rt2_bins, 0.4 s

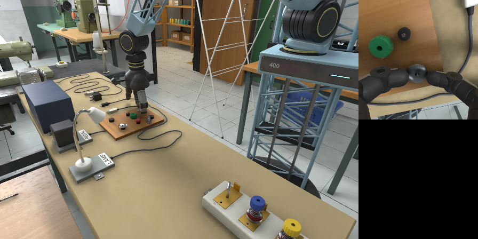R 473 -479 22, 0 0 -100, -49 -87 1, 24, tips 0 -26 157, 30 122 160, 0 22 159, -30 123 158. Camera 1019 171 438, -68 -55 -49, -63 78 0

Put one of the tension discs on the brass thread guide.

0 128 128 132 128 128 128 243 128 130 128 128 128 128 128 125 127 128 129 128
